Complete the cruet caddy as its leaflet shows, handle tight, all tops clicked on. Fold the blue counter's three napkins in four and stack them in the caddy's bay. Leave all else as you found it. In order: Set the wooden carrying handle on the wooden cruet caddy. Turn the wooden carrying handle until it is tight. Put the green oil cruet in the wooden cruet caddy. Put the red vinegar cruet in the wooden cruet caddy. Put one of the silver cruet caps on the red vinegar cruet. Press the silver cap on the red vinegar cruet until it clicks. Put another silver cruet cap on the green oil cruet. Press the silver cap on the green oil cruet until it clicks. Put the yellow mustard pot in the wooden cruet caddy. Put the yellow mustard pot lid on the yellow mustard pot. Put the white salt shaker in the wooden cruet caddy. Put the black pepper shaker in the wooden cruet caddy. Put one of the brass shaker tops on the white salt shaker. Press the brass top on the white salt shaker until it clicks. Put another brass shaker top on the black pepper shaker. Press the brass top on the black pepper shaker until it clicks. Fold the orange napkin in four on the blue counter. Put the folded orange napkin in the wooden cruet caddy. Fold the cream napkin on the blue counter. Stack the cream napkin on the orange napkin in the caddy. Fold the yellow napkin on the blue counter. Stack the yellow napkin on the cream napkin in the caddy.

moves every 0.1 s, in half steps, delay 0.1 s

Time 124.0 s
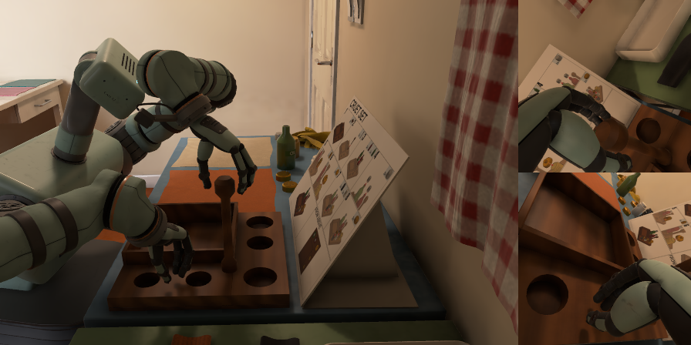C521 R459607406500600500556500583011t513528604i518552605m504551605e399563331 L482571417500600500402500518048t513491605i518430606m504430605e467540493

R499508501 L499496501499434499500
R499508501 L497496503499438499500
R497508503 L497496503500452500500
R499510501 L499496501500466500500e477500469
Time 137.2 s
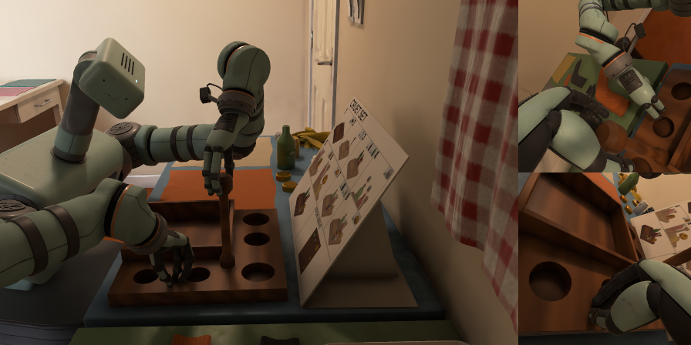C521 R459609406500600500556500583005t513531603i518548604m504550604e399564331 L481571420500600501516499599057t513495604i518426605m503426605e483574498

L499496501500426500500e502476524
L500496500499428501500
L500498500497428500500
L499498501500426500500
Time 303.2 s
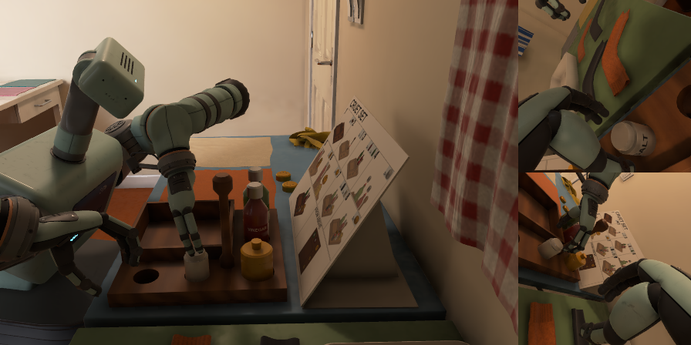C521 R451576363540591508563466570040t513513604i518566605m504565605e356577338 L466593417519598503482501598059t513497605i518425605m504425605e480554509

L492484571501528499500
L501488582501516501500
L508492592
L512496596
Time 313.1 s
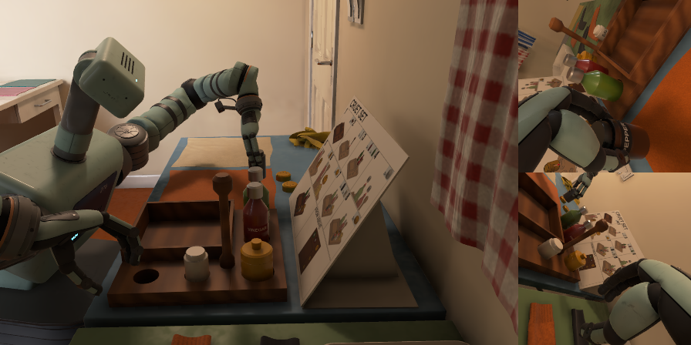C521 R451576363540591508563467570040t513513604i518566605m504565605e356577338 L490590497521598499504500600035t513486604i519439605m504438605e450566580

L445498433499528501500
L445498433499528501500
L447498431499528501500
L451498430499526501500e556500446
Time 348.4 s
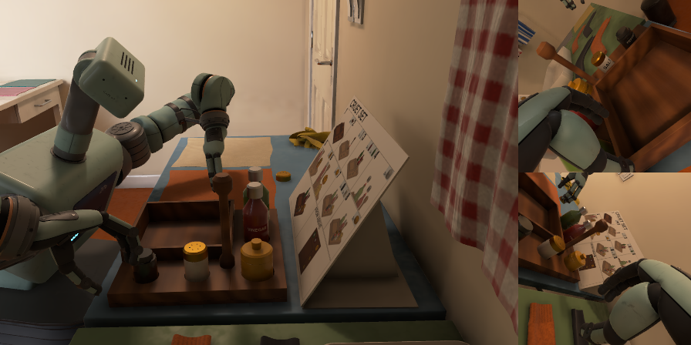C521 R451576363540591508563466570040t513513604i518566605m504565605e356577338 L474592477505600500485501599058t513496605i517426606m504426605e460564571

L538502584501490501500
L541502584501488504500
L543502582501488504500
L543502579501486501500
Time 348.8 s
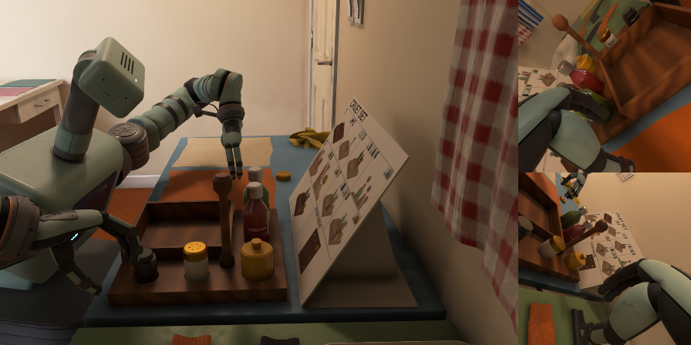C521 R451576363540591508563466570040t513513604i518566605m504565605e356577338 L483593495503600500478501597058t513496605i517426606m504426605e446565581

L542502580501486501500
L542502580501488501500
L543502579500488500500
L545504577499486501500
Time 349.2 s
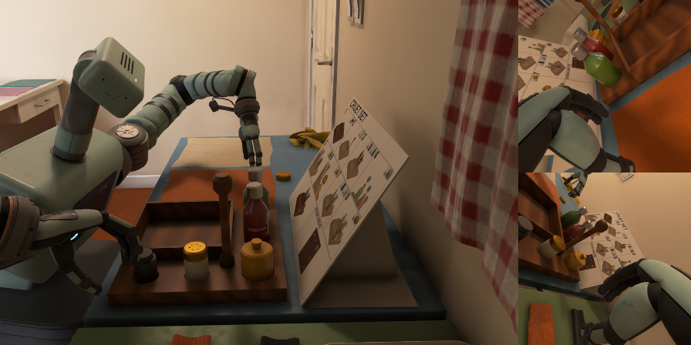C521 R451576363540591508563466570040t513513604i518566605m504565605e356577338 L493594513501600500468501595058t513496605i517426606m504426605e435563586

L545506577500488503500
L549510573501488501500
L552512567503488500500
L549516556501492499500
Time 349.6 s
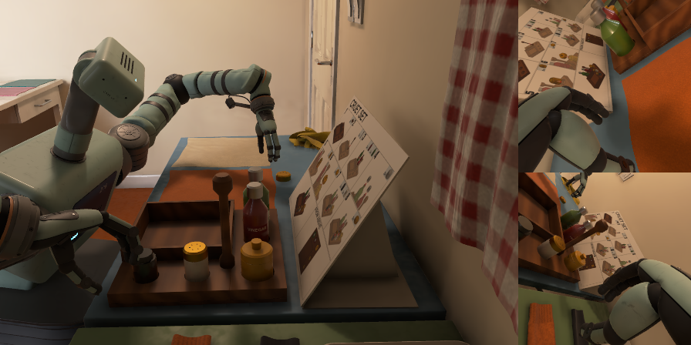C521 R451576363540591508563466570040t513513604i518566605m504565605e356577338 L504597529500600500459500591058t513496605i517426606m504426605e433564586

L543520545501494499500
L531526531501494499500
L521530518
L510524510
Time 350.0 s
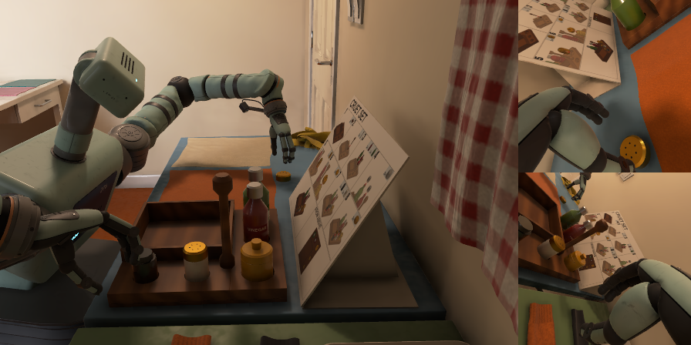C521 R451576363540591508563467570040t513513604i518566605m504565605e356577338 L511603537500600500456500590058t513496605i517426606m504426605e436565586

L501516504
hold
L499500499
hold
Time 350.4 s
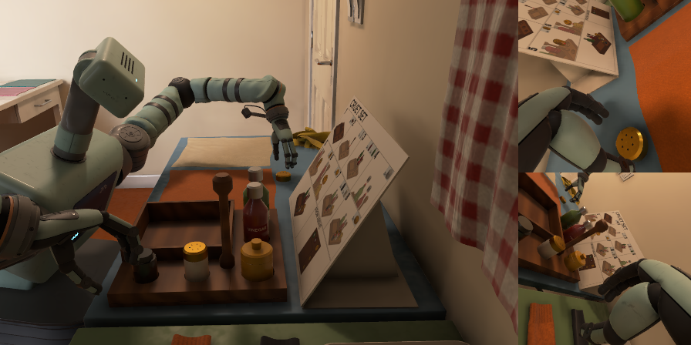C521 R451576363540591508563466570040t513513604i518566605m504565605e356577338 L512605537500600500456500590058t513496605i517426606m504426605e436566586

hold
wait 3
L497496497
hold
hold
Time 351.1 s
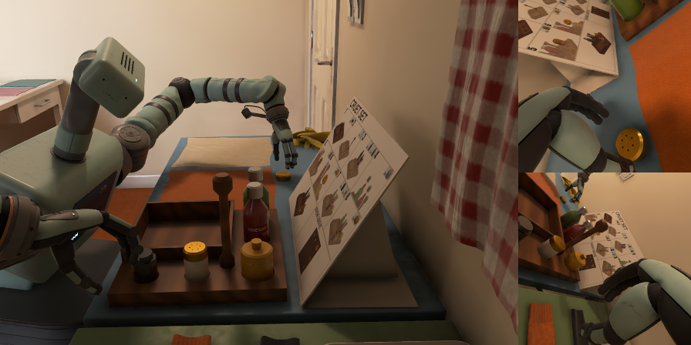C521 R451576363540591508563467570040t513513604i518566605m504565605e356577338 L512605537500600500456500590058t513496605i517426606m504426605e436566586

hold
L497506503
L497514503
L497522500
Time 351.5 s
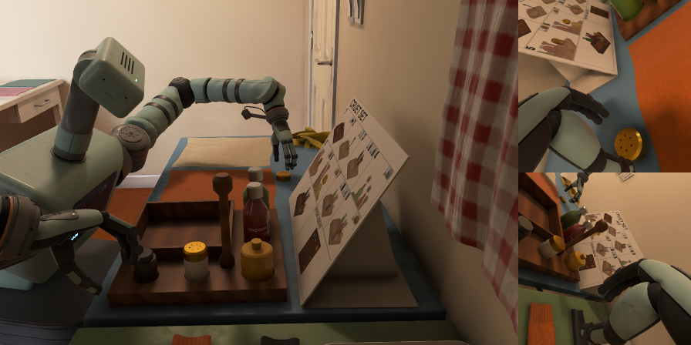C521 R451576363540591508563467570040t513513604i518566605m504565605e356577338 L512607537500600500456500590058t513496605i517426606m504426605e436566586

L497526500
L499526501
L499524501
L497518500
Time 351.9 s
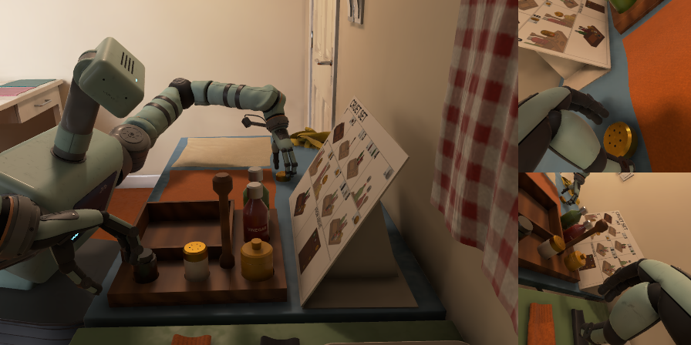C521 R451576363540591508563467570040t513513604i518566605m504565605e356577338 L512614537500600500456500590058t513496605i517426606m504426605e436567586

L497512500
hold
hold
hold
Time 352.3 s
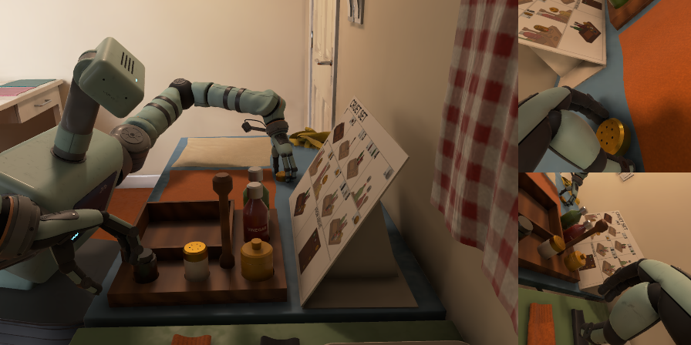C521 R451576363540591508563467570040t513513604i518566605m504565605e356577338 L512615537500600500456500590058t513496605i517426606m504426605e436567586

Lt500495500i500504500m500505500
hold
Lt500495500i500504500m500505500
Lt500496500i500504500m500505500
Lt500496500i500504500m500505500
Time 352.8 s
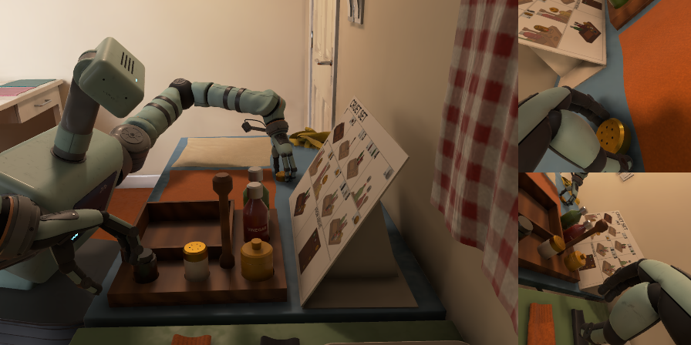C521 R451576363540591508563467570040t513513604i518566605m504565605e356577338 L512615537500600500456500590048t513491605i517430606m504431606e436567586

Lt500496500i500504500m500505500
Lt500496500i500505500m500505500
Lt500496500i500505500m500506500
Lt499500500i500505500m500501500
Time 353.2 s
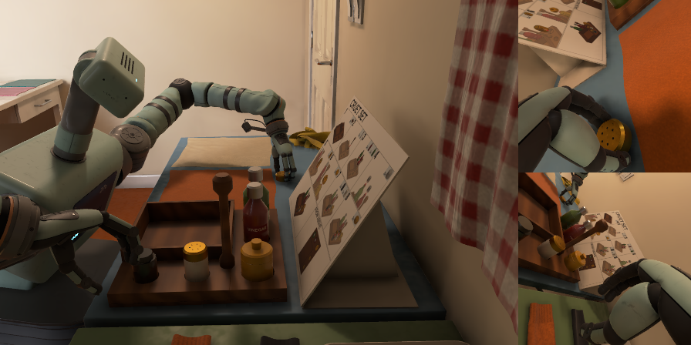C521 R451576363540591508563467570040t513513604i518566605m504565605e356577338 L512615537500600500456500590039t513488605i517436606m504436606e436567586

Li500506500
Lt500497499i500502499m500502499
Lt501491499i500504499m500504499
Lt501490499
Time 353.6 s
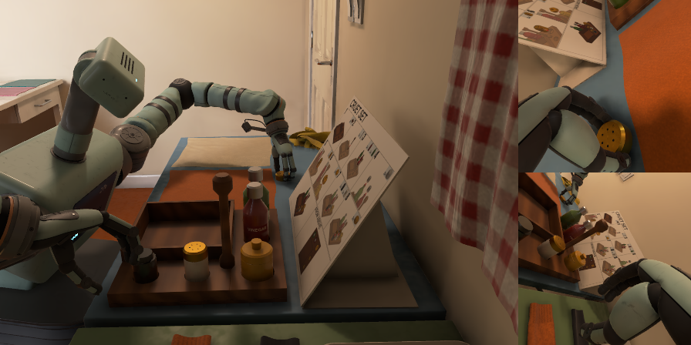C521 R451576363540591508563467570040t513513604i518566605m504565605e356577338 L512615537500600500456500590038t513488604i518438605m504437605e436567586

Lt501490499i500505499m500504499
Lt501490499
hold
hold
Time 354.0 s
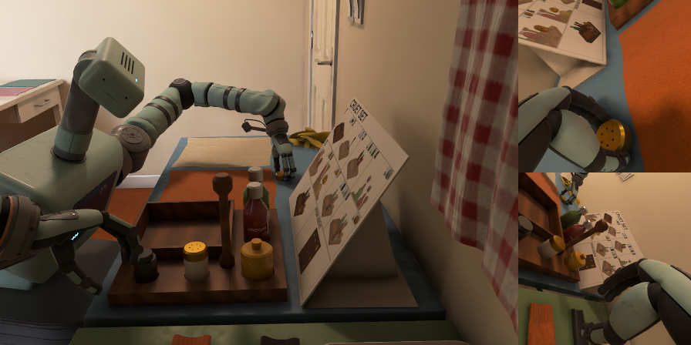C521 R451576363540591508563467570040t513513604i518566605m504565605e356577338 L512615537500600500456500590037t513487604i518438605m504438605e436567586

L496486499
L493474499
L489460494
L484448487
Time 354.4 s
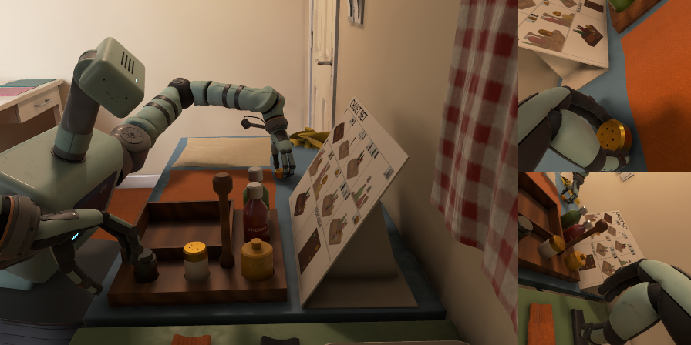C521 R451576363540591508563467570040t513513604i518566605m504565605e356577338 L511611536500600500456500590037t513487604i518438605m504438605e435566586

L476440476500504500500
L463442464499508501500
L454454450499512501500
L448468441500514500500t501488498i500506499m500505499
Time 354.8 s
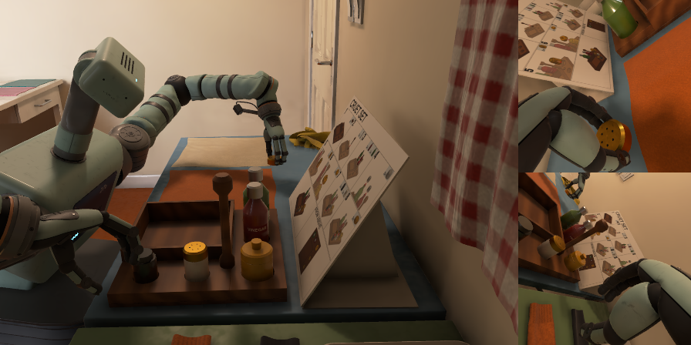C521 R451576363540591508563467570040t513513604i518566605m504565605e356577338 L503599528500600500461500592037t513487604i518438605m504438605e433564586

L447476437500516500500t501487498i500507499
L445480436499516501500t501486498i500508499
L447484434499516501500
L450484431500518500500
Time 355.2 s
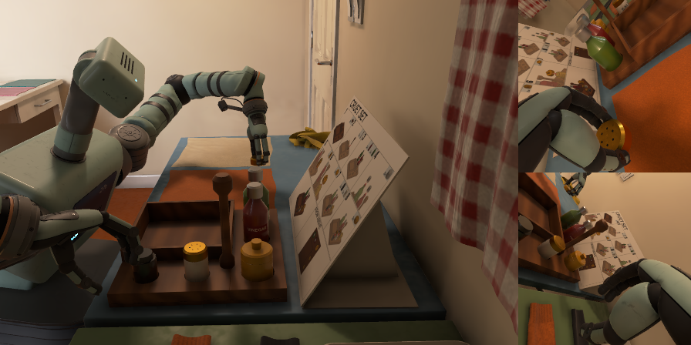C521 R451576363540591508563467570040t513513604i518566605m504565605e356577338 L492595514500600500472500596036t513486604i518438605m503438605e435564586

L451486430499520501500e539506485
L454490427499520501500e545504482
L457492427499520501500
L458492426499520501500
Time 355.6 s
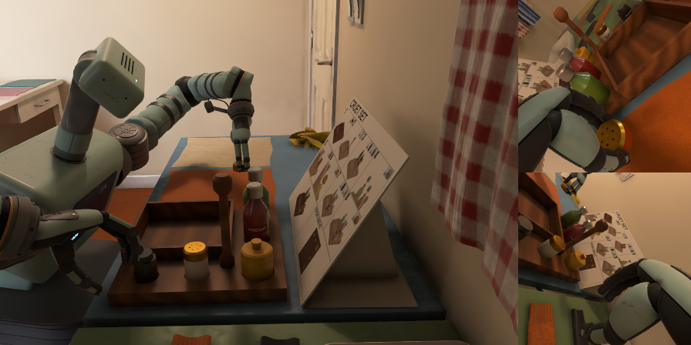C521 R451576363540591508563467570040t513513604i518566605m504565605e356577338 L482594498500600501487499599036t513486604i518438605m503438605e445565582

L460494424497520500500
L461496426499520499500t501488498i499507498
L461494426500520500500t501487498i499508499
L460494424499520501500
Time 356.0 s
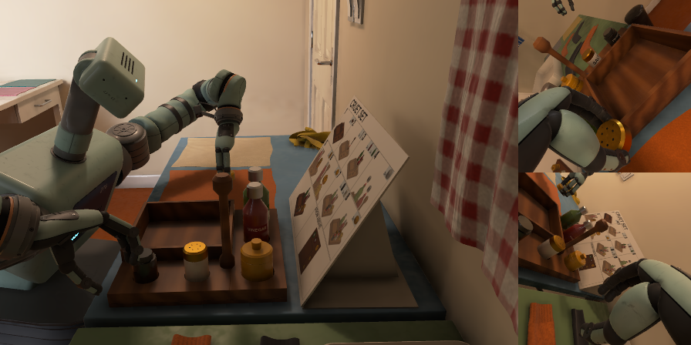C521 R451576363540591508563467570040t513513604i518566605m504565605e356577338 L474593481500600501502499600036t513486604i518438605m503438605e460566572

L461496426497518500500
L461496426497516500500i500508498e553494434
L464494425500514500500
L465494424500514500500
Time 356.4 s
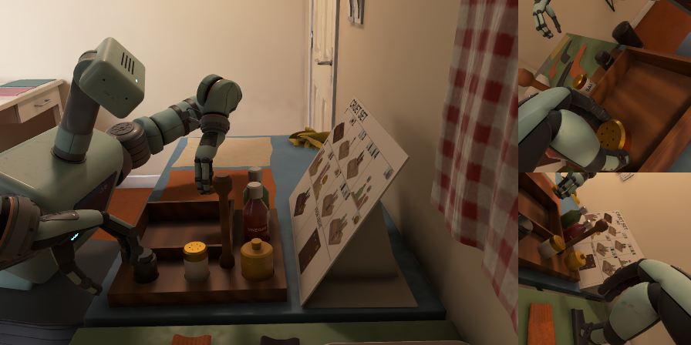C521 R451576363540591508563467570040t513513604i518566605m504565605e356577338 L466592463500600501515499599036t513486604i518438605m503438605e472564556

L467496423497512500500
L467496423497508500500
L468496424497506500500
L468496424497506500500
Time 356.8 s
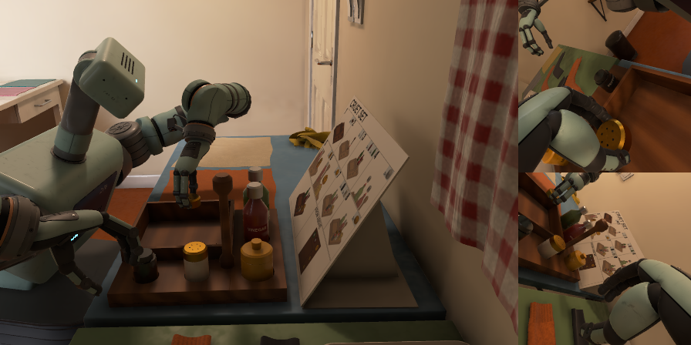C521 R451576363540591508563467570040t513513604i518566605m504565605e356577338 L458592445500600501523499597036t513486604i518438605m503438605e480562537

L469496423497506500500
L469494423499506499500
L471494424499504499500
L471496427497504500500
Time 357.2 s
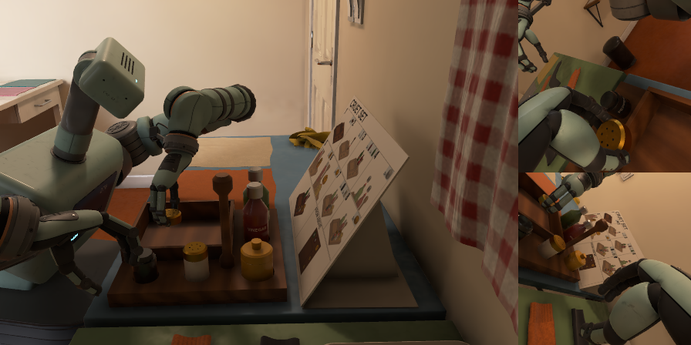C521 R451576363540591508563467570040t513513604i518566605m504565605e356577338 L452592428500600501527499596036t513486604i518438605m503438605e482559518

L472498434
L474498444497502500500
L478500456
L483506466
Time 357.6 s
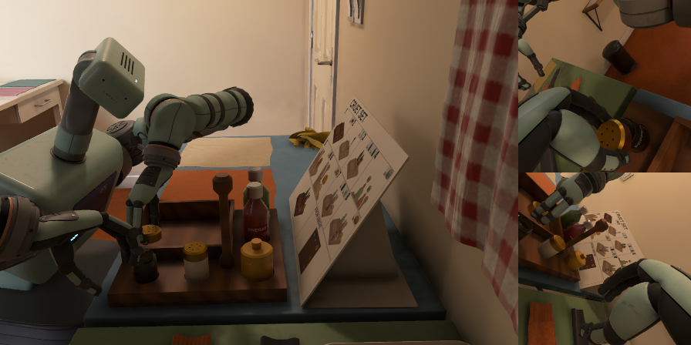C521 R451576363540591508563466570040t513513604i518566605m504565605e356577338 L446592414500600500529500596036t513486604i518438605m503438605e480558504

L488510483t501489498i499506499
L494510494t500491499i499505499
L499506501m501504499
hold
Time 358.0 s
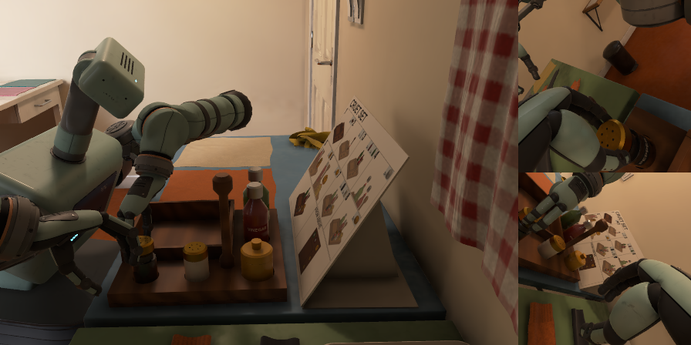C521 R451576363540591508563466570040t513513604i518566605m504565605e356577338 L445595412500600500529500596036t513487605i517438605m503438605e480560501

hold
L499496501
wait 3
L499498504
hold
L500496503
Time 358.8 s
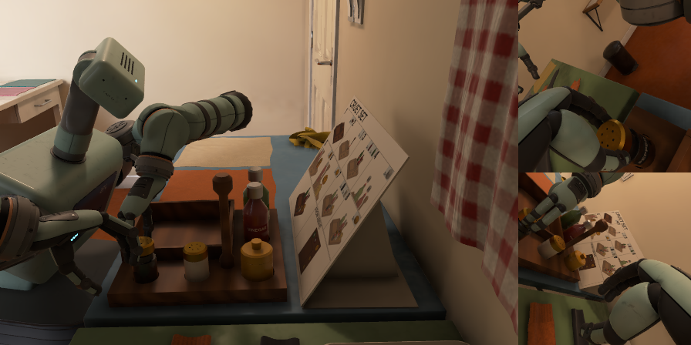C521 R451576363540591508563466570040t513513604i518566605m504565605e356577338 L445595412500600500529500596036t513487605i517438605m504438605e480560501

hold
hold
L497500503501500499500
L496504501
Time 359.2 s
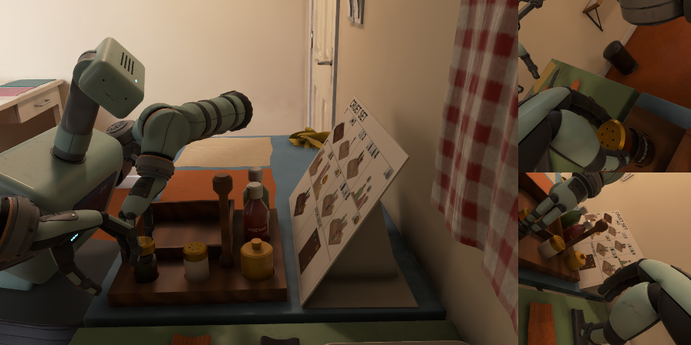C521 R451576363540591508563466570040t513513604i518566605m504565605e356577338 L445595412500600500529500596036t513487605i517438605m504438605e480560501

L496506501501500499500
L499506501
L499506501
L497506503
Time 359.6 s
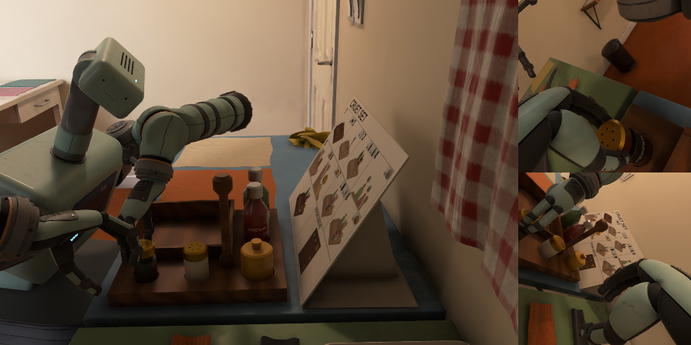C521 R451576363540591508563466570040t513513604i518566605m504565605e356577338 L445597412501600501529499596036t513487605i517438605m504438605e480560500

L497504503
L499498501499500499500
L499496501
hold
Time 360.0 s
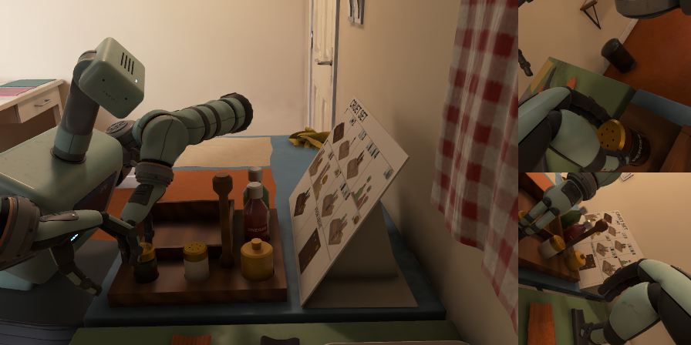C521 R451576363540591508563466570040t513513604i518566605m504565605e356577338 L445598412501600501529499596036t513487605i517438605m504438605e480561500

hold
L500500503
L499504501
L497504503
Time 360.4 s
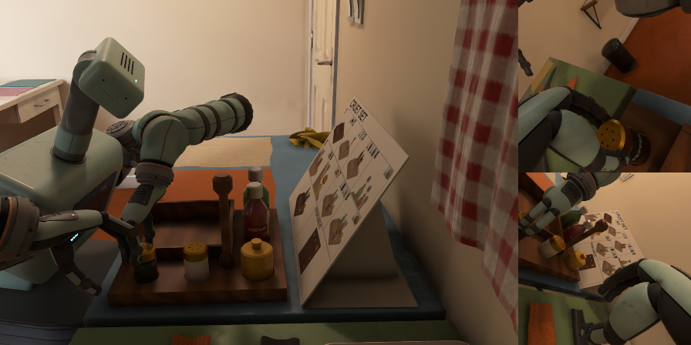C521 R451576363540591508563466570040t513513604i518566605m504565605e356577338 L445599412501600500529499596036t513487605i517438605m504438605e481561500

L497504503
Lt501489498
Lt501487498i500506499m500505499
Lt501486498i500507499
hold
Lt501490499i500505500m500504499
L499500501t500497500i500502500m500501500
L499498501t500501500i500499500m500499500
Lt500501500i500499500
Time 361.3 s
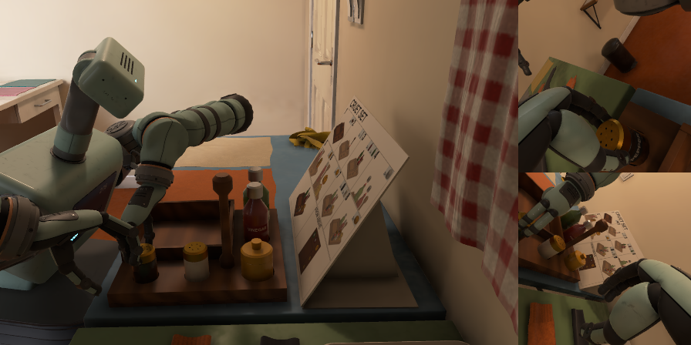C521 R451576363540591508563466570040t513513604i518566605m504565605e356577338 L445599412501600500529499596038t513488605i518438605m504437605e481561500

Lt500502500i500498500m500498500
Lt500502500i500497500m500497500
Lt500505500i500493500m500493500
Lt500506500i500492500m500492500
Lt500504500i500493500
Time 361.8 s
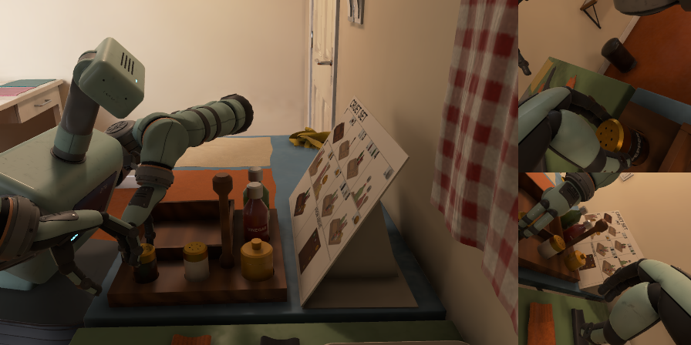C521 R451576363540591508563466570040t513513604i518566605m504565605e356577338 L445599412501600500529499596046t513491605i518433605m504432605e481561500

hold
hold
hold
L499494501
L499488501
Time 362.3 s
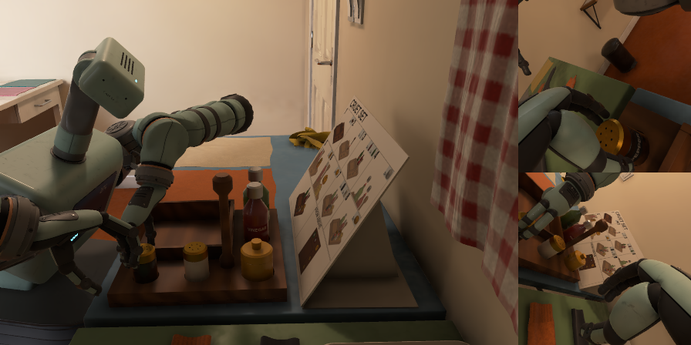C521 R451576363540591508563466570040t513513604i518566605m504565605e356577338 L445599412501600500529499596054t513494605i518428605m504428605e481561500

L497484503
L499478504
L499474504
L500480506
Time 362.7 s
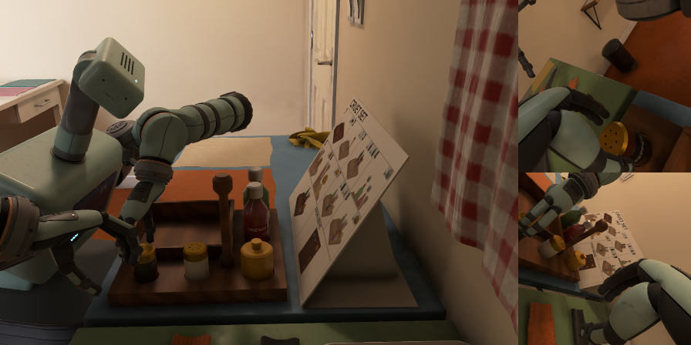C521 R451576363540591508563466570040t513513604i518566605m504565605e356577338 L445596412501600500529499596054t513494605i518428605m504428605e480559501

L501486507
hold
L499496504
hold
